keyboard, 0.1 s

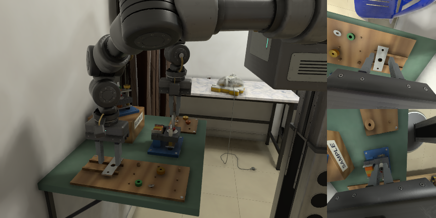R 45 307 803, 0 100 0, 99 0 -14, 11. L -152 380 591, 0 100 0, -98 0 20, 42. Base. Camera 435, 1 35 94, 100 -2 0

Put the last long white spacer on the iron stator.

R> f8 x4
